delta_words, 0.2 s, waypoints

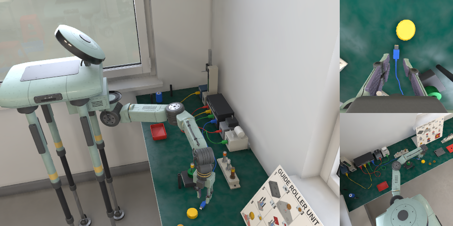R 93 1115 953, 0 100 0, -87 0 49, 34. Base. Camera 1175, -3 56 83, 100 6 0

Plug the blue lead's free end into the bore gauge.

R right 1 down 14 away 1 cw 1
